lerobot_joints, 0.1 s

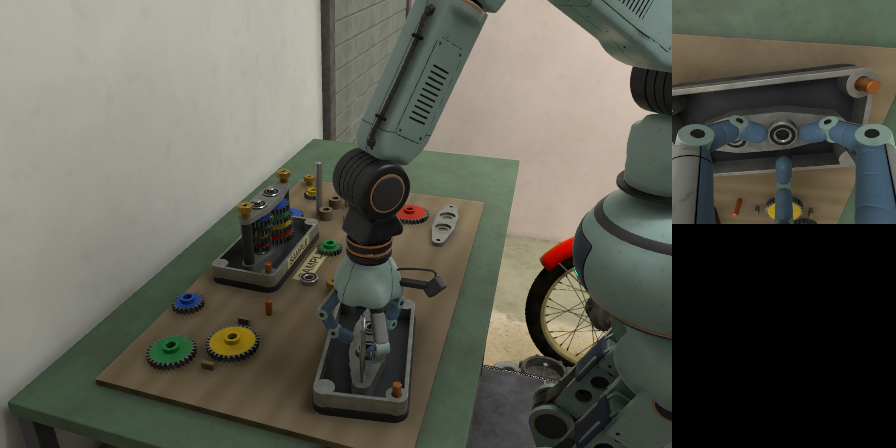R joints -42 47 101 -9 28 -14, 363 341 818, 1 -1 -100, 43 90 0, 37, tips 0 -27 132, 23 13 132, -23 13 133. Torso joints 303. Base. Camera 167 985 1353, 31 -84 -45, -94 -35 -1
{"j1.pos": -41.8, "j2.pos": 46.7, "j3.pos": 101.2, "j4.pos": -9.5, "j5.pos": 28.1, "j6.pos": -14.4, "grip.pos": 26, "thumb_x.pos": 0.0, "thumb_y.pos": -26.9, "thumb_z.pos": 132.0, "index_x.pos": 22.9, "index_y.pos": 13.0, "index_z.pos": 132.2, "middle_x.pos": -23.4, "middle_y.pos": 13.3, "middle_z.pos": 132.6, "t1.pos": 303.2, "forward.pos": 0.0, "left.pos": 0.0, "turn_left.pos": 0.0}

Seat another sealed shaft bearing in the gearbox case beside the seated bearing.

{"j1.pos": -41.6, "j2.pos": 46.9, "j3.pos": 101.4, "j4.pos": -9.0, "j5.pos": 27.7, "j6.pos": -14.9, "grip.pos": 16, "thumb_x.pos": 0.0, "thumb_y.pos": -22.1, "thumb_z.pos": 132.0, "index_x.pos": 16.4, "index_y.pos": 9.2, "index_z.pos": 132.3, "middle_x.pos": -15.9, "middle_y.pos": 9.4, "middle_z.pos": 132.6, "t1.pos": 303.2, "forward.pos": 0.1, "left.pos": -0.1, "turn_left.pos": 0.0}
